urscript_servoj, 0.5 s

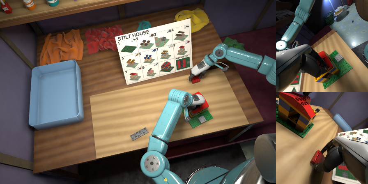R joints 78 51 -72 70 106 -60 -55, 595 -303 810, 0 0 -100, 46 89 0, 27, tips 14 17 124, 15 73 125, 6 45 63. L joints 89 3 -78 76 97 -68 -39, 466 -117 894, 0 -1 -100, 28 96 -1, 0, tips 16 -35 122, 19 -44 120, 6 -43 72. Torso joints 220. Base. Camera 318 313 1851, 38 -27 -89, -67 -74 -7
servoj([1.3625, 0.8923, -1.2619, 1.2175, 1.8574, -1.0438, -0.9686]) # right
rq_move(183) # right
set_thumb([0.014, 0.017, 0.124]) # right
set_index([0.015, 0.073, 0.125]) # right
set_middle([0.006, 0.045, 0.063]) # right
servoj([1.5585, 0.0605, -1.3583, 1.3267, 1.7017, -1.1795, -0.6824]) # left
rq_move(255) # left
set_thumb([0.016, -0.035, 0.122]) # left
set_index([0.019, -0.044, 0.120]) # left
set_middle([0.006, -0.043, 0.072]) # left
set_torso([0.220])
set_base([0.000, 0.000, 0.0000])

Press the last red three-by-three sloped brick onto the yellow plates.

servoj([1.3652, 0.8876, -1.2598, 1.2052, 1.8610, -1.0496, -0.9757]) # right
rq_move(224) # right
set_thumb([0.017, 0.043, 0.118]) # right
set_index([0.019, 0.048, 0.118]) # right
set_middle([0.006, 0.045, 0.062]) # right
servoj([1.5342, 0.0482, -1.3735, 1.3009, 1.6932, -1.1710, -0.7093]) # left
set_thumb([0.017, -0.051, 0.116]) # left
set_index([0.020, -0.034, 0.115]) # left
set_middle([0.006, -0.043, 0.067]) # left
set_torso([0.219])
set_base([0.000, 0.000, -0.0006])
